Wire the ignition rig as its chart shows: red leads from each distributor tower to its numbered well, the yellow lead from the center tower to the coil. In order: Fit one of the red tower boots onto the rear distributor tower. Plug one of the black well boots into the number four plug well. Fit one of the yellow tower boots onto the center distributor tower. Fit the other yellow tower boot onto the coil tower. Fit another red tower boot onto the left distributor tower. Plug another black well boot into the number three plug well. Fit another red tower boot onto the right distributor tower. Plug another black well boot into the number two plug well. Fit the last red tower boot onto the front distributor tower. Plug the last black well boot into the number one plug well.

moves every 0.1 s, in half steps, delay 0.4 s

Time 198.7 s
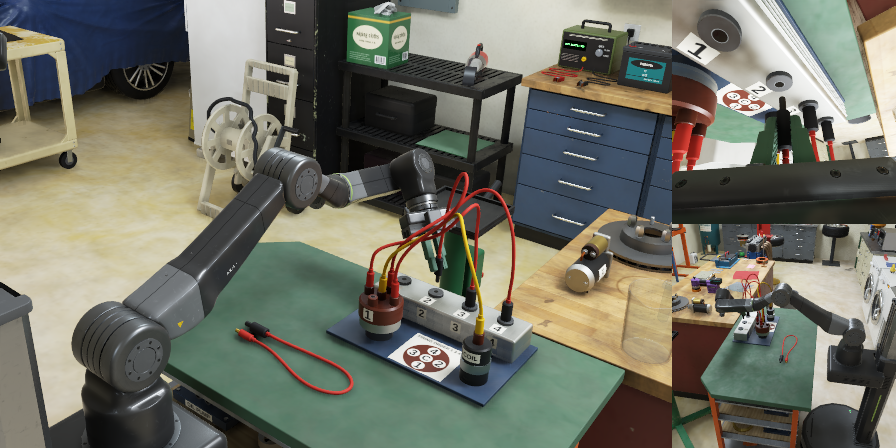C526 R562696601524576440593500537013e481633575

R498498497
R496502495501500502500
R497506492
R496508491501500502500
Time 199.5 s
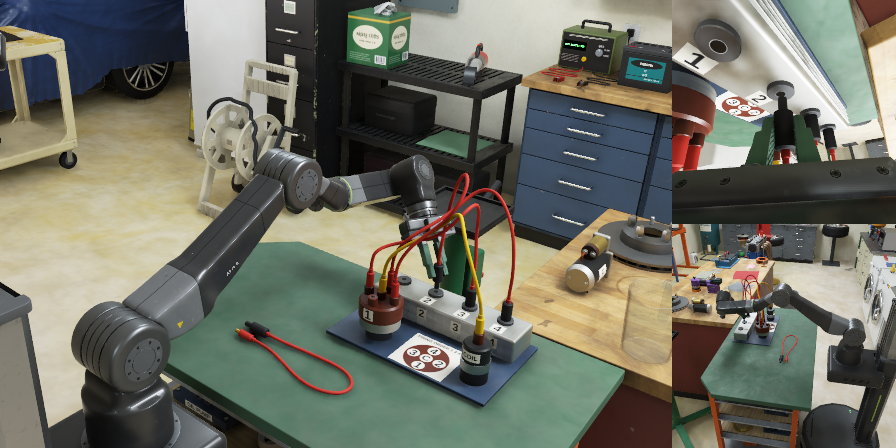C526 R562699600524577441593500537020e481633575

R499512498
R499518498501500502500
R499520498
R498514497
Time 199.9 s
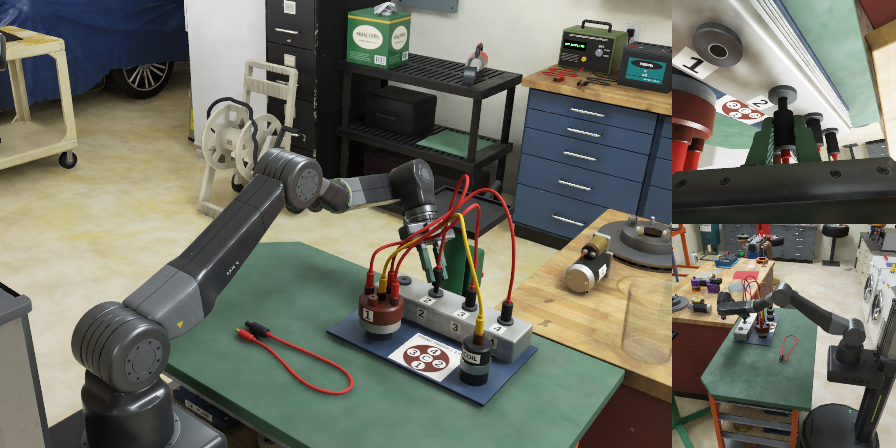C526 R561701599523577441593500537020e481633575

R498512497
R498514497
R498518497
R498520497
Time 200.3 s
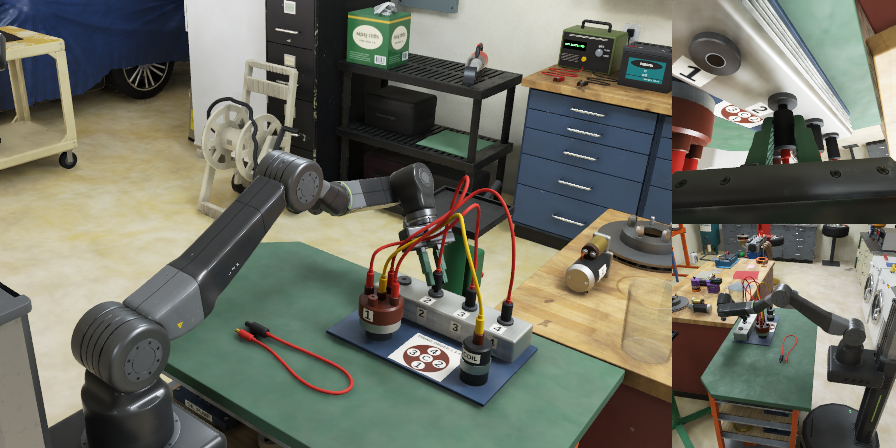C526 R562703599523577441593501537020e482634575

R498524497
hold
hold
R498512497
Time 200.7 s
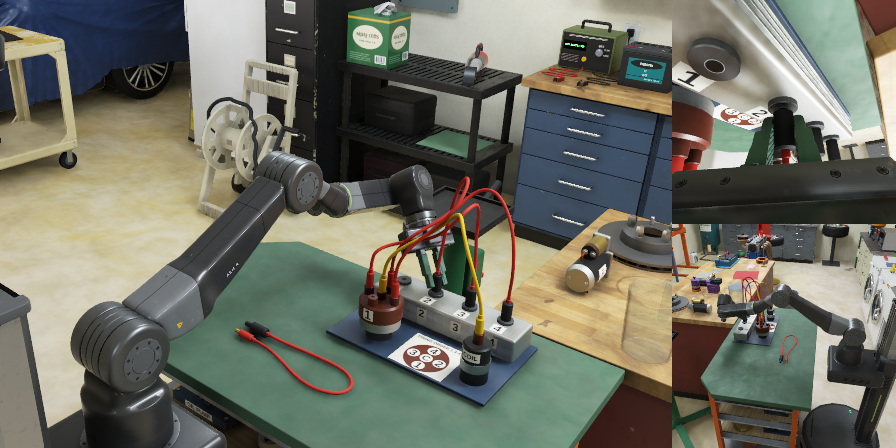C526 R562704599524577441593500537020e482634575

R498508497
R498502497
R498498497
R498494497
hold
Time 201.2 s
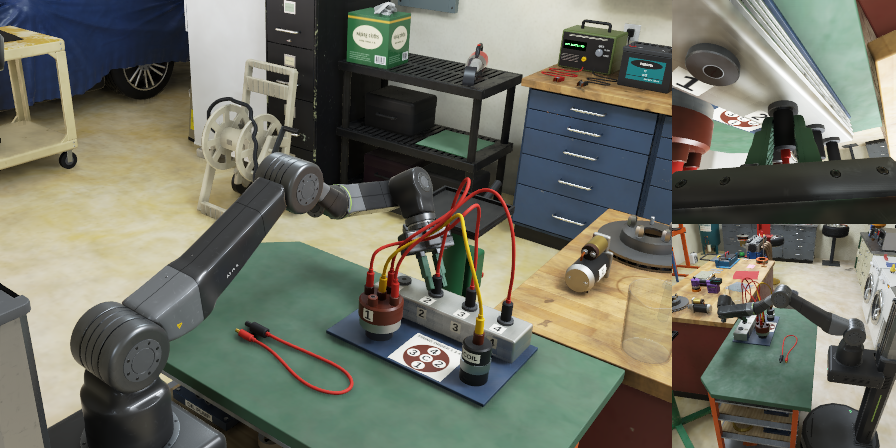C526 R562705599524577441593500537020e482635576

hold
R498494497500500500511
hold
hold
